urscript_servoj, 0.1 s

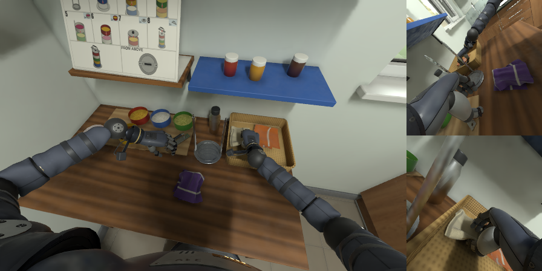R joints 26 24 -52 81 -22 -40 69, 633 -125 34, 44 3 -90, 90 5 44, 27, tips 15 27 124, 21 69 126, 4 67 125, -12 65 122, -28 70 109. L joints 25 59 -44 102 98 -51 -58, 458 218 113, 6 -17 -98, -29 94 -18, 40, tips 15 -20 125, 21 -75 125, 4 -75 125, -13 -75 122, -28 -77 109. Torso joints 793. Base. Head 8 52. Camera 125 11 698, 61 9 -79, 14 -99 0
servoj([0.4572, 0.4113, -0.9034, 1.4154, -0.3813, -0.7045, 1.2009]) # right
rq_move(185) # right
set_thumb([0.015, 0.027, 0.124]) # right
set_index([0.021, 0.069, 0.126]) # right
set_middle([0.004, 0.067, 0.125]) # right
set_ring([-0.012, 0.065, 0.122]) # right
set_little([-0.028, 0.070, 0.109]) # right
servoj([0.4427, 1.0277, -0.7614, 1.7741, 1.7121, -0.8816, -1.0045]) # left
rq_move(149) # left
set_thumb([0.015, -0.020, 0.125]) # left
set_index([0.021, -0.075, 0.125]) # left
set_middle([0.004, -0.075, 0.125]) # left
set_ring([-0.013, -0.075, 0.122]) # left
set_little([-0.028, -0.077, 0.109]) # left
set_torso([0.793])
set_base([0.000, 0.000, 0.0000])
set_head([0.1403, 0.9079])

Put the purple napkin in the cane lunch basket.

set_thumb([0.015, 0.026, 0.125]) # right
set_index([0.021, 0.068, 0.126]) # right
set_middle([0.004, 0.067, 0.126]) # right
set_ring([-0.013, 0.067, 0.122]) # right
set_little([-0.028, 0.071, 0.110]) # right
rq_move(148) # left
set_base([0.000, 0.000, -0.0001])
set_head([0.1423, 0.9080])
